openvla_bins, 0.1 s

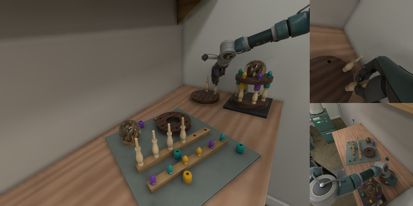R 362 -125 892, 12 89 45, 8 -46 88, 9, tips 15 34 124, 24 55 125, 5 59 125, -10 43 55, -22 42 51. Base. Camera 421, -9 -89 -44

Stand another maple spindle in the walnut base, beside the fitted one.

127 129 129 128 128 128 0 128 122 130 129 130 129 128 132 130 128 128 128 128 128 128 128 128 128
